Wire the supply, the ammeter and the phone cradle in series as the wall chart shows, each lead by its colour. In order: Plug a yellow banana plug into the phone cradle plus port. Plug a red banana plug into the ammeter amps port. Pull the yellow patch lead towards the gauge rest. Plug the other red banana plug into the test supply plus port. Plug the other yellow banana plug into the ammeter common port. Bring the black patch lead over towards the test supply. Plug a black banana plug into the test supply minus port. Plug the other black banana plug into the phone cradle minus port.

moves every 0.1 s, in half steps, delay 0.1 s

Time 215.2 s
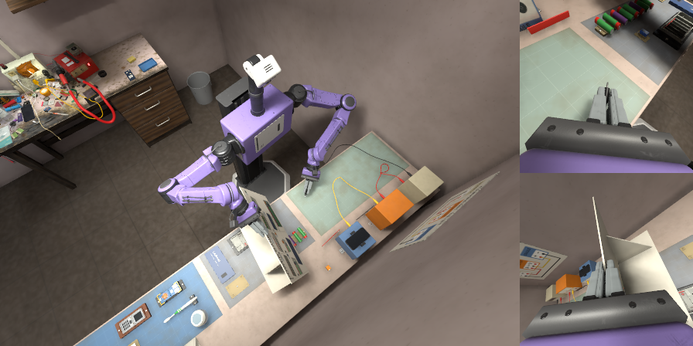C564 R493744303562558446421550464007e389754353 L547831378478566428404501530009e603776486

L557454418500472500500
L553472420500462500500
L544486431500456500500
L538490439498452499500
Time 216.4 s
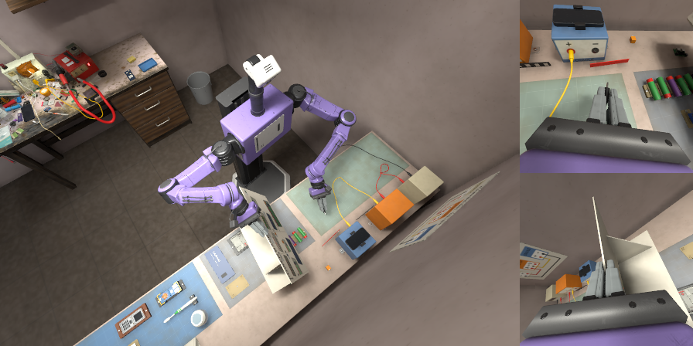C564 R493744303562558446421550464007e389754353 L567819347526566430406500465009e598776457

L539512442498460499500
L544526438500470500500
L544536438500482500500
L542542444
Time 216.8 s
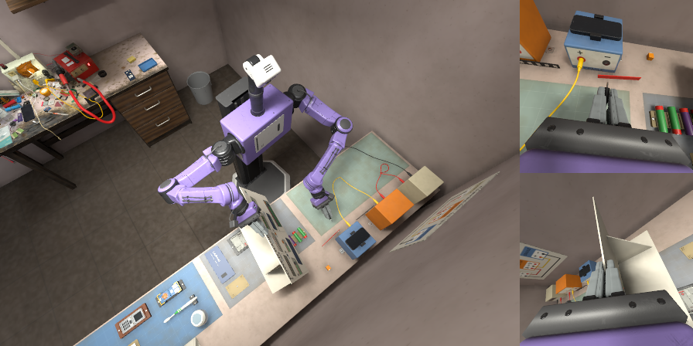C564 R493744303562558446421550464007e389754353 L573820338542566438417500444009e591775445

L535542454
L530536462
L519524474
hold
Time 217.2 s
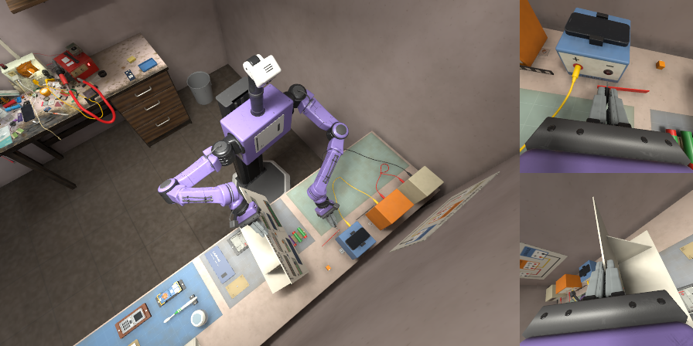C564 R493744303562558446421550464007e389754353 L580826330545566440420500440009e586779440

hold
L500500500500500500500
hold
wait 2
L507498493
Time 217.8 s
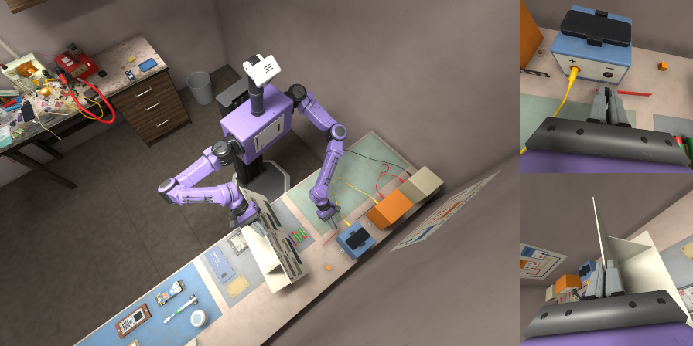C564 R493744303562558446421550464007e389754353 L581828328545566440420500441009e585779439

L513496487
L517496482
L515496484
L513498484
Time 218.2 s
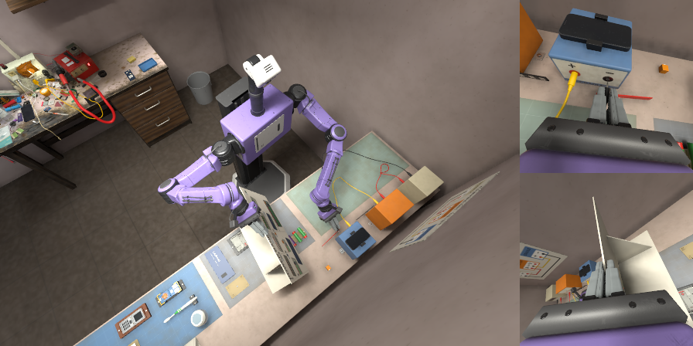C564 R493744303562558446421550464007e389754353 L583828326545566440420501441009e584779438

L512498486
hold
L504498493
hold
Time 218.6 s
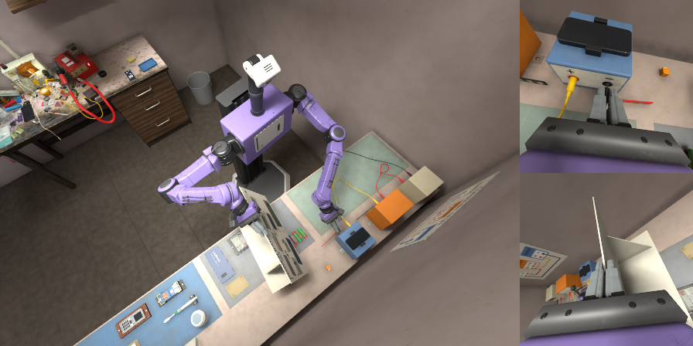C564 R493744303562558446421550464007e389754353 L584828324545567440420501440009e583779437

hold
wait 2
L507500490
L511502483
L514502478
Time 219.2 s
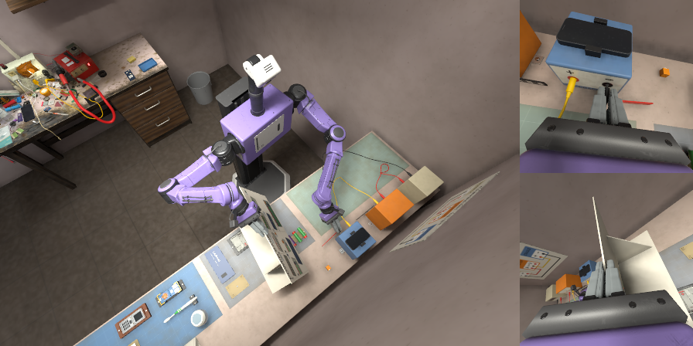C564 R493744303562558446421550464007e389754353 L584828324545567440420501440009e583779437

L514502478
L513504480
L511504483
L510506485
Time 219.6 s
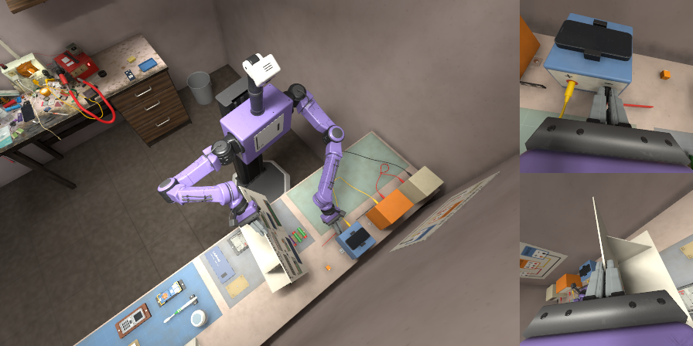C564 R493744303562558446421550464007e389754353 L585828322545567441420501440009e581779435

hold
L511508483
hold
L509508487
L506504492
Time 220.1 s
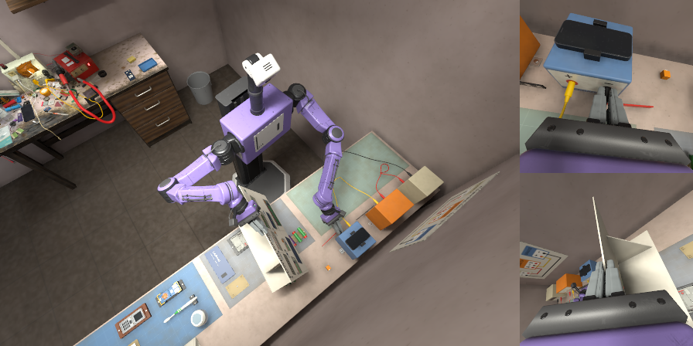C564 R493743304562557446422550464007e389754353 L585828322545567441420501440009e581779435

L502504497
L500502500
L497502501e503508507
Le499510504
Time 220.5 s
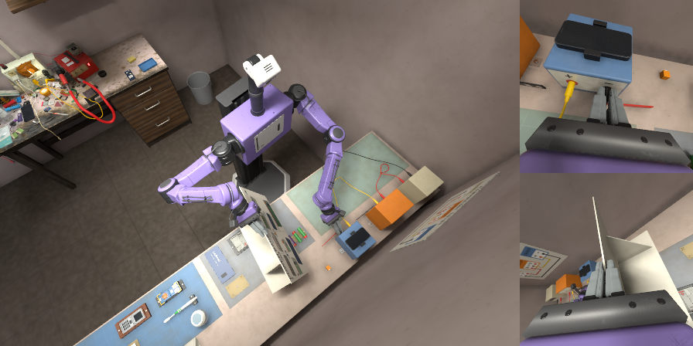C564 R493744303562558446421550464007e389754353 L585828322545567440420501440009e582779436

hold
hold
hold
L497502501500500500521
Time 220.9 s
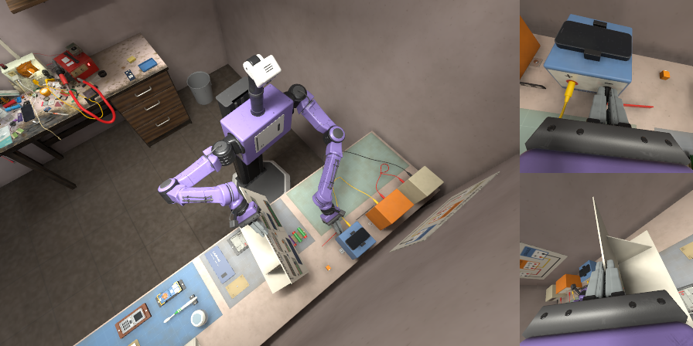C564 R493744303562558446421550464007e389754352 L585828322545566440420501440009e582780436

hold
hold
L502500501
L501496503
L497478508
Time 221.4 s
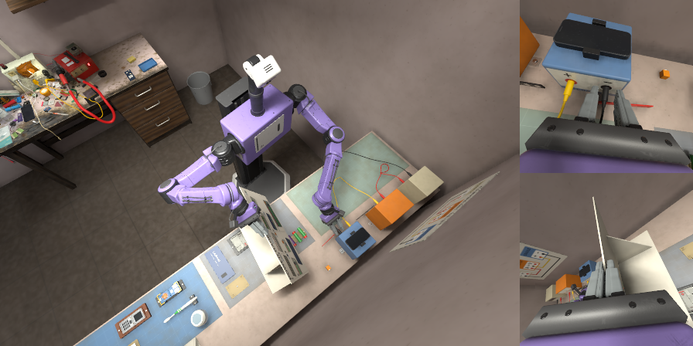C564 R493744303562558446421550464007e389754353 L585828322545566440420501440030e582780436

L491456513
L483428522
L481408533
L483394551
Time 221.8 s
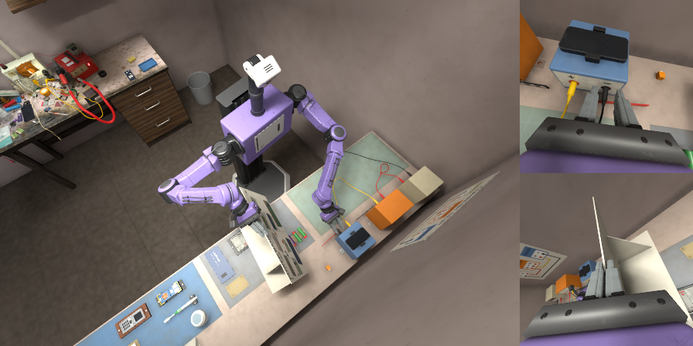C564 R493744303562558446421550464007e389754353 L584823324545566440420501440030e584778437

L497394570
L525412589500502500500
L554436603
L576456610e567486616
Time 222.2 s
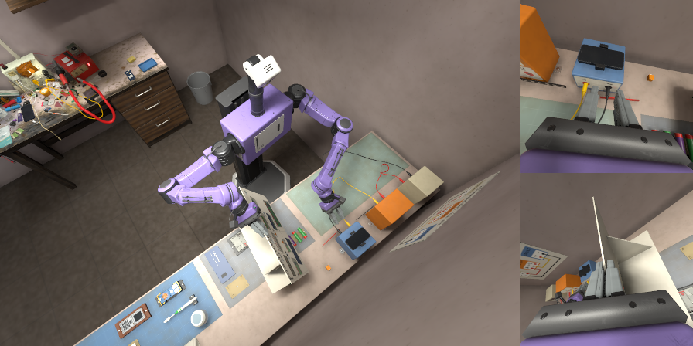C564 R493744303562558446421550464007e389754353 L583807333545566439419501441030e592769444

L585466614500502500500
L588470613
L590470615500502500500
L590470615500502500500
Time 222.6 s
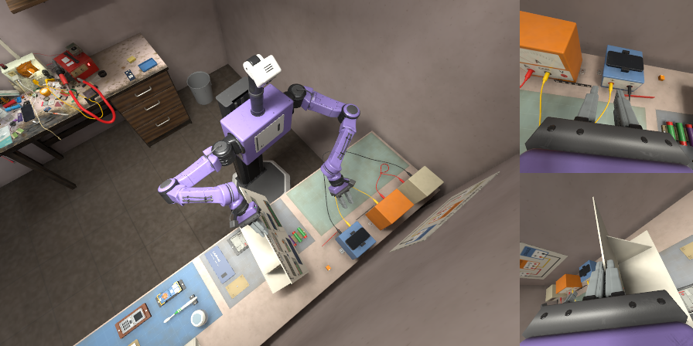C564 R493744303562558446421550464007e389754353 L595800351544566439419500442030e602767463

L589470616
L589470616500502500500
L589470616500502500500
L590470615
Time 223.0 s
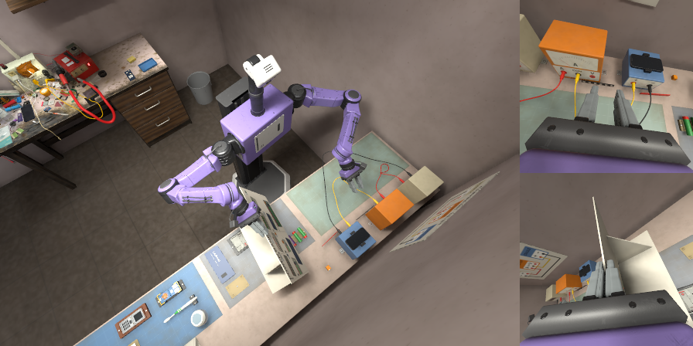C564 R493744303562558446421550464007e389754353 L609795369543565438418500443030e606764484

L588470613500502500500
L588468613
L588468613500502500500
L588468613498502499500
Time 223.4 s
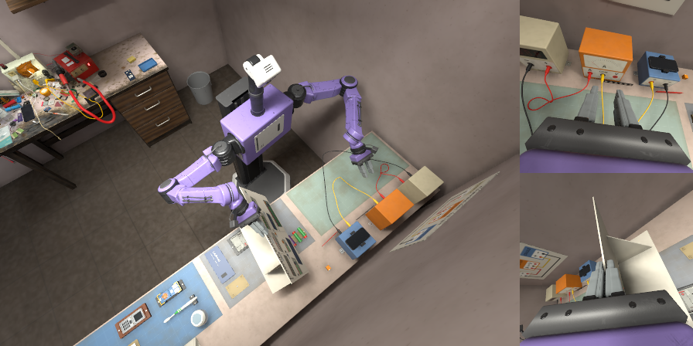C564 R493744303562558446421550464007e389754353 L623791387543565437417500444030e603761505

L588470613
L585472611498502499500
L582472605500502500500
L567476587
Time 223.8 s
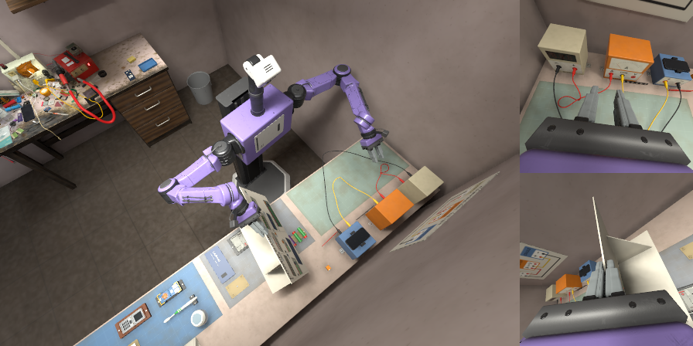C564 R493744303562558446421550464007e389754353 L637786405542565436417500445030e596757522

L551482567500502500500
L531490540
L516494520
hold
